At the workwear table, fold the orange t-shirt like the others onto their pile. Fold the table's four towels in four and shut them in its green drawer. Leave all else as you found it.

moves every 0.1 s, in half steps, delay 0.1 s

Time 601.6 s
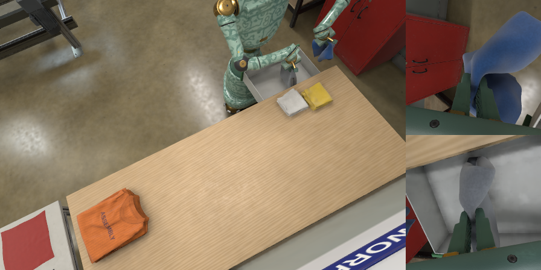C569 R619836486527595513414530459009e532788468 L687829532556579527429562466009e695757572

R472516487503500492500
R472516487504500494500
R483510493
hold
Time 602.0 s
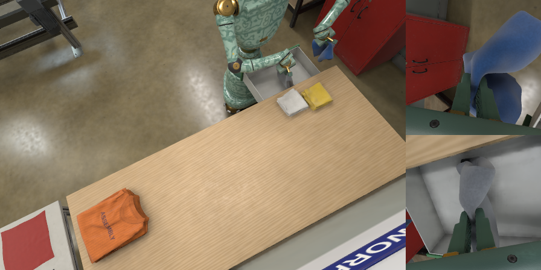C569 R613839483531594515415534459009e525790467 L687829532556579527429562466009e695757572

hold
hold
hold
hold
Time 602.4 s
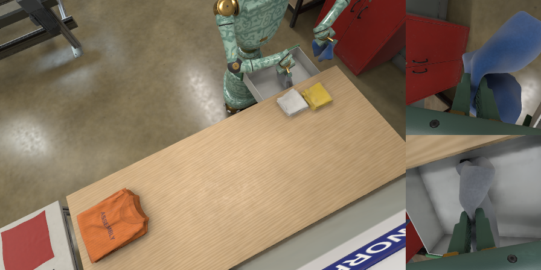C569 R614839483530594515415534459009e525790467 L687829532556579527429562466009e695757572

hold
hold
hold
R486510494501500497500
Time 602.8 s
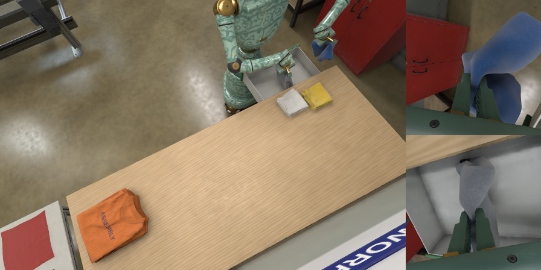C569 R614839483530594515415534459009e525790467 L687829532556579527429562466009e695757572

R472524489
R466528485502500495500
R469528486
R469528486
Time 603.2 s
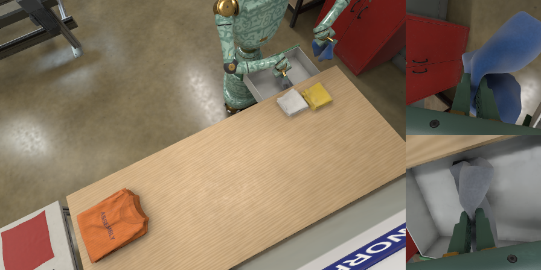C569 R607845481533593516416536460009e517792468 L687829532556579527429562466009e695757572

R468528484501500497500
R469526486
R469526486501500497500
R469528486500500500500
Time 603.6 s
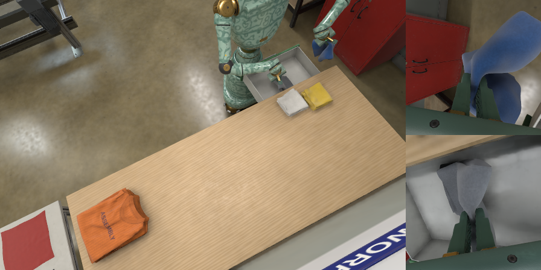C569 R601851477534593516416537460009e510794469 L687829532556579527429562466009e695757572

R472528487499500503500
R472528489499500503500
R472530489499500503500
R472530487497500504500
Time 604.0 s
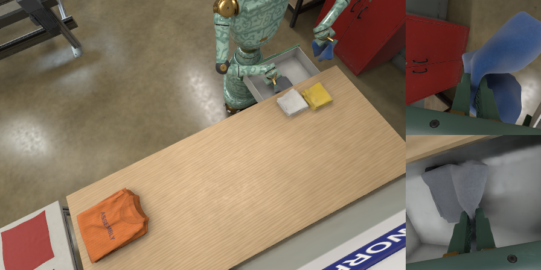C569 R595858475531594515416535459009e506795470 L687829532556579527429562466009e695757572

R473528486497500504500
R472528489497500504500
R472528489498500505500
R474528488496500506500
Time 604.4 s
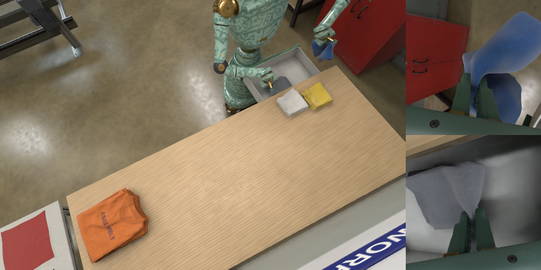C569 R589864472528595514414531459009e503795471 L687829532556579527429562466009e695757572

R477528489495500509500
R480526490495500509500
R480528490494500512500
R480528490494500512500
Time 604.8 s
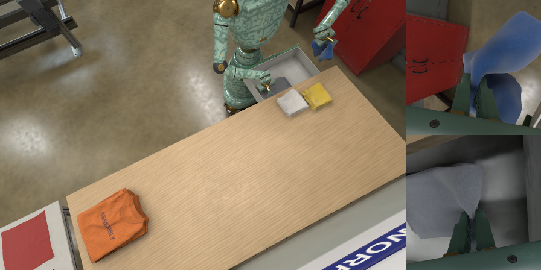C569 R584871469522597511413524458009e503796472 L687829532556579527429562466009e695757572

R480526492495500509500
R487516495496500506500
hold
hold
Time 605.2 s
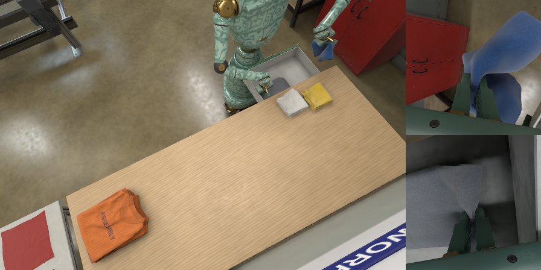C569 R581874468517598508412519457009e504797473 L687829532556579527429562466009e695757572

hold
R498498501500500500510
R497498499
R497500499
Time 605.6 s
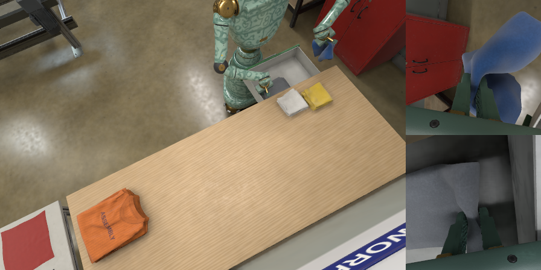C569 R581874468517598508412519457019e504797473 L687829532556579527429562466009e695757572

R496500497500500500509
hold
R495496498
R492482497
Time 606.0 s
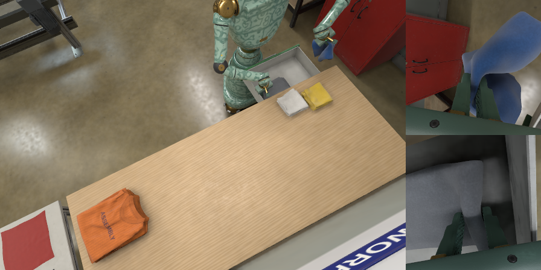C569 R581874468517598508412519457028e503796473 L687829532556579527429562466009e695757572

R488466494
R486460494
R488460497500500500504
R495456507499500503500
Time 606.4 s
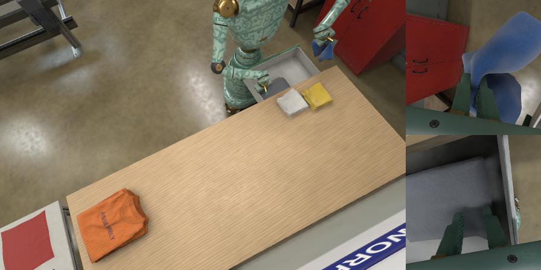C569 R578866466518598508412519457031e499793470 L687829532556579527429562466009e695757572

R500452518500500504500
R505452524498500505500
R506450526498500505503
R506450526
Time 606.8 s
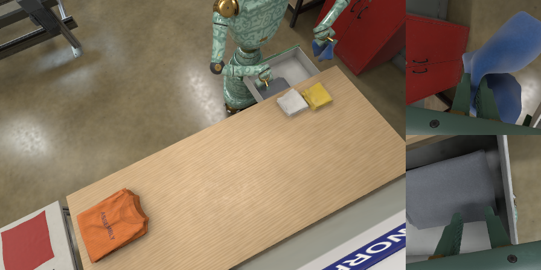C569 R579856471514599507411516457035e499791468 L687829532556579527429562466009e695757572

R505450524500500504500
R506452530501500506500
R508454539504498509503
R507456541507498510500
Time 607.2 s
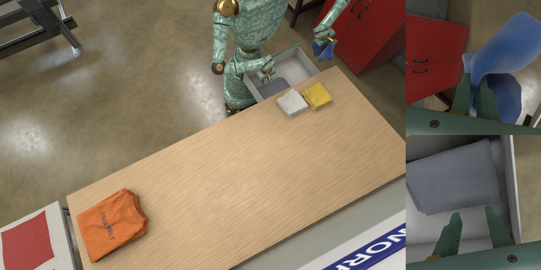C569 R580845478510599507411512457038e502788464 L687829532556579527429562466009e695757572

R507454541508500507500
R507454541508500507500
R505458538506498508500
R503472525
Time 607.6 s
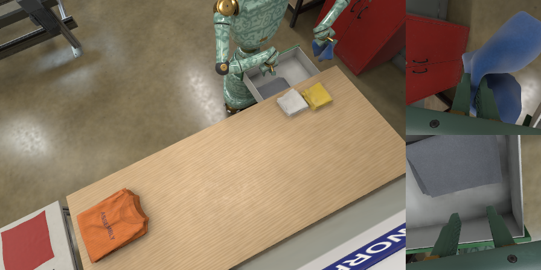C569 R581835486505599512410509457038e509784461 L687829532556579527429562466009e695757572

R500490509502500504503
hold
hold
hold
